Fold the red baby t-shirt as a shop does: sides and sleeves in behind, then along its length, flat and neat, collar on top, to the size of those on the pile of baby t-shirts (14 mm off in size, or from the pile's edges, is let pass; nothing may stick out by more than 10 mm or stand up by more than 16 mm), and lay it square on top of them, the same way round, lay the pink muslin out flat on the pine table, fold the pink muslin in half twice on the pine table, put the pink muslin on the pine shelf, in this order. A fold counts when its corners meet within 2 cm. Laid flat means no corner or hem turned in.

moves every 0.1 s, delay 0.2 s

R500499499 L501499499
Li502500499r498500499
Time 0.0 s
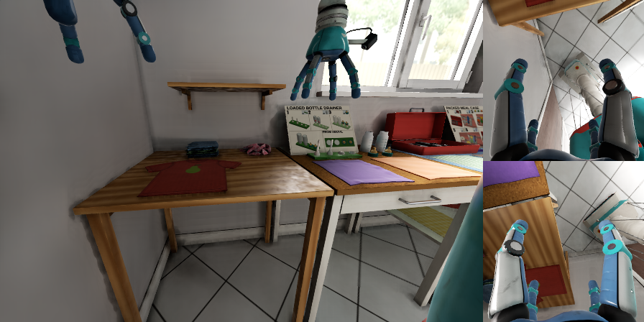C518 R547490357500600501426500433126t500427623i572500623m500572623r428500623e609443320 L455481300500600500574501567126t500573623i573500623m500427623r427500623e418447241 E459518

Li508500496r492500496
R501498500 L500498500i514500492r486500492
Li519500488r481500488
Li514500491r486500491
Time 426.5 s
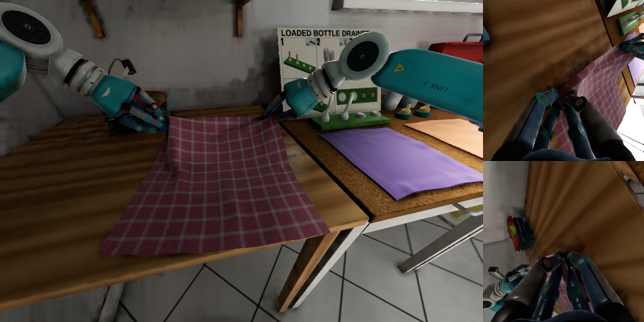C537 R517540355432564535508554416000t500494626i507500625m500507628r494500628e606516289 L451539341561575528562434542000t500506626i508500624m500492625r494500628e406520258 E489537

R499501502 L497501501
R498502504500499500500 L495502502498499498500
R498503505 L494503503497498497500
R498503506501499500500 L493503503496498497500
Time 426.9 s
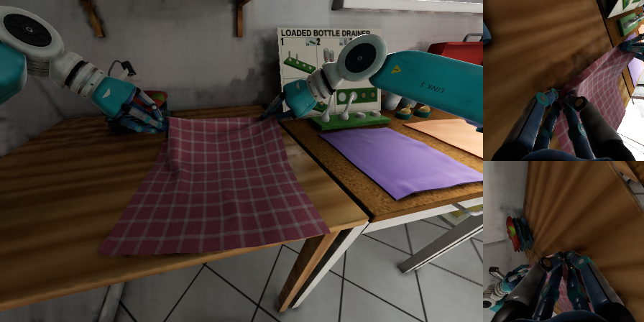C537 R516541356432565535508554416000t500494626i507500625m500507628r494500628e606516289 L450540342561574527561434543000t500506626i508500624m500492625r494500628e406520258 E489537

R498503506501498500500 L493503503497498497500
R499503506 L493503503497498498500
R499503505 L494503503497498498500
R499502504 L496501502498498498500
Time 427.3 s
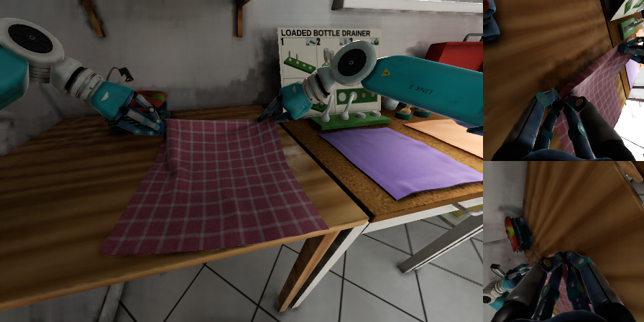C537 R515543359431564533510554416000t500494626i507500625m500507628r494500628e604517290 L448543343564573525557433548000t500506626i508500624m500492625r494500628e406519259 E489537

L497500501
R500499501500499500500
hold
L499498499499500500500
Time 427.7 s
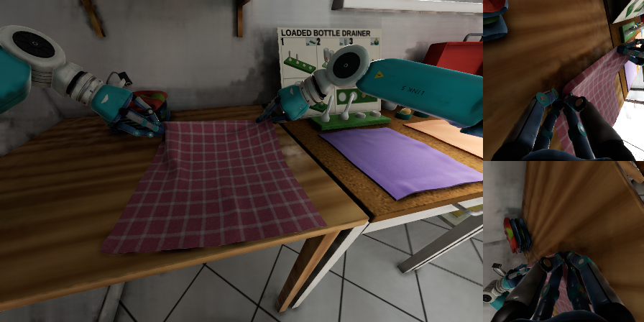C537 R515544361431564533510554417000t500494626i507500625m500507628r494500628e602517291 L446544344565572525555434551000t500506626i508500624m500492625r494500628e406519260 E489537

R501498499
L499498499
hold
R501500500500500499500 L499500500
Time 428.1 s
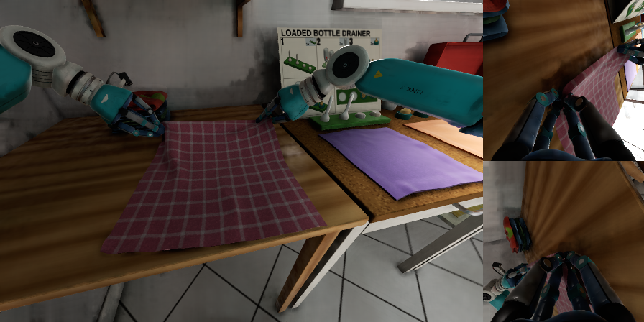C537 R514544361430564533511554417000t500494626i507500625m500506628r494500628e602517291 L446544344565572524555434552000t500506626i508500624m500492625r494500628e406518261 E489537

R500502500 L499502500
R499503501500500499500 L499503501
R499504502 L499505501
R499505502500500499500 L499506502
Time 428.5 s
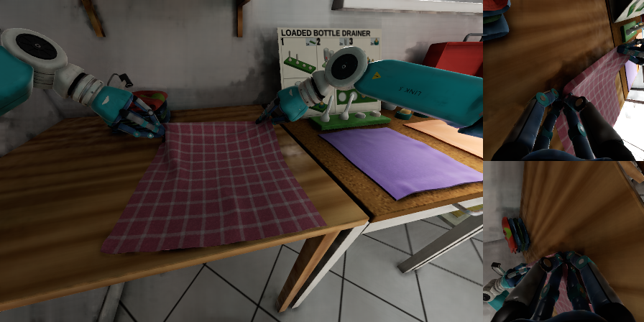C537 R514545361431565532511554416000t500494626i507500625m500506628r494500628e601517291 L446545345565572524555434552000t500506626i508500624m500492625r494500628e406518261 E489537

R500506502499501498500 L499506502
R499505502 L500504501
R499504501 L500504501
R500503501500500499500 L499503501
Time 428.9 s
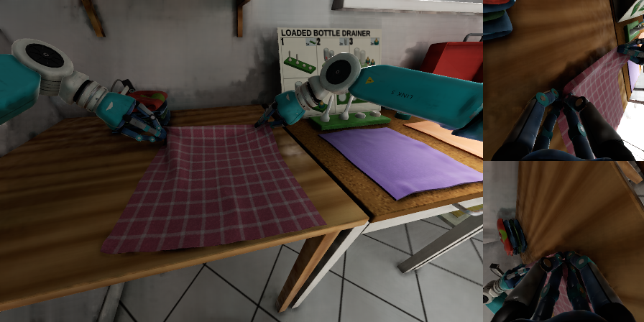C537 R514548362432566532512553416000t500494626i507500625m500506628r494500628e600517292 L446548346565572524555434552000t500506626i508500624m500492625r494500628e407518261 E489537

R500502500 L500502500
hold
L500498499
hold
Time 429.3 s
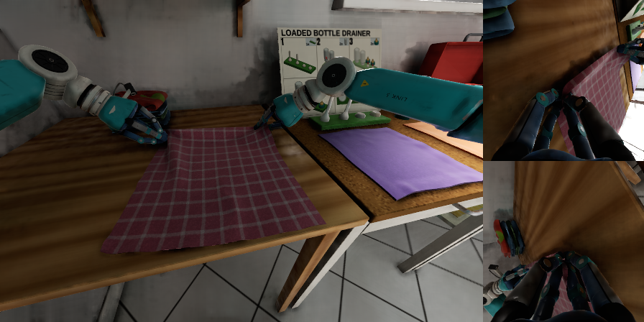C537 R513550363433567532512553416000t500494626i507500625m500506628r494500628e598517292 L446550346565572524555434552000t500506626i508500624m500492625r494500628e408518261 E489537

hold
R500497500t500517489i480500486m500473485r527500485 L500497500t500483489i482500488m500521486r525500485
R500495500t500503494i494500493m500490493r510500493 L500495500t500497494i495500494m500507493r506500495
Rt500488497i511500497m500510496r490500496 Lt500512498i510500499m500490498r489500496
R501498499t500484499i517500499m500519497r482500497 L499497499t500517498i515500500m500484499r483500496
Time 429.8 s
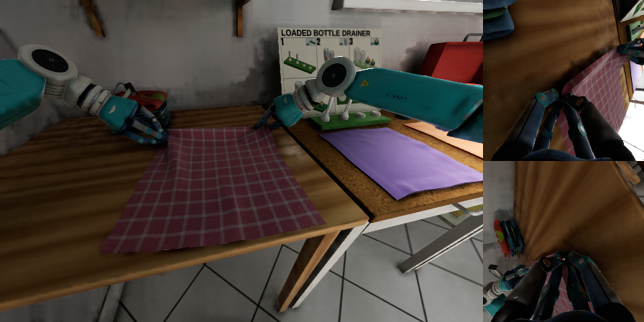C537 R513550363433567532512553416000t500494626i507500625m500506628r494500628e598517292 L446550346565572524555434552001t500506626i508500624m500492625r494500628e408518261 E489537

R504498500t500482499i518500500m500523496r480500495 L496498498t500517499i517500501m500483500r479500496
R508498500t500489500i512500501m500515497r485500497 L493498497t500510499i510500501r486500498
R510498501t500496500i505500501m500505499r494500499 L490498497t500503499m500496500r494500499
R510498501i501500501m500499500r499500501 L490498497r499500500
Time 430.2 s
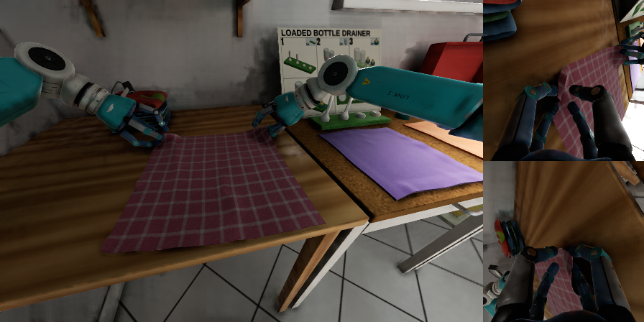C537 R515549363433567532512553416033t500477623i522500623m500523624r479500623e599517292 L444549346565572524554434552031t500523623i522500623m500478623r479500623e407518261 E489537

R507498501t500501500i499500500r501500501 L493499498t500499500r501500501
hold
L500498499
hold
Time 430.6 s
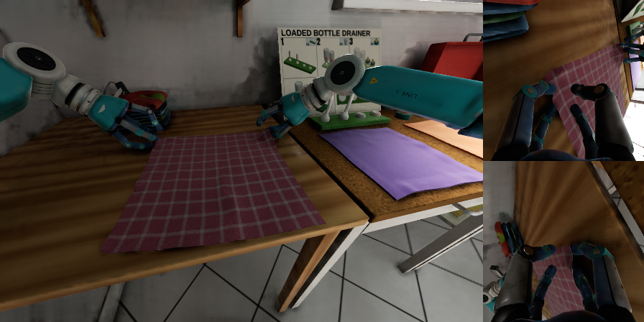C537 R518549364433567532512553416036t500475623i524500623m500525623r475500623e601516291 L441549345565572524554434552035t500524623i524500623m500476623r476500623e406518260 E489537

R501498499
R506498501 L495497498
R512498502 L489496497
R515497502 L486495496
R515497501 L487494496
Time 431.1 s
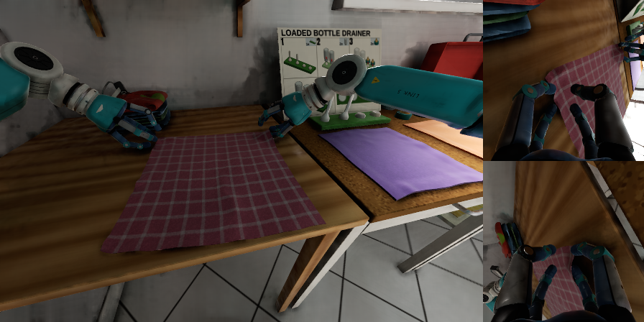C537 R520549364433567532512553416035t500476623i524500623m500524623r476500623e602516291 L439549345565572524555434552034t500524623i524500623m500476623r476500623e405518260 E489537

R515493500 L489491494
R513488497 L491487492
R511480493 L494481490
R509477490 L498479489
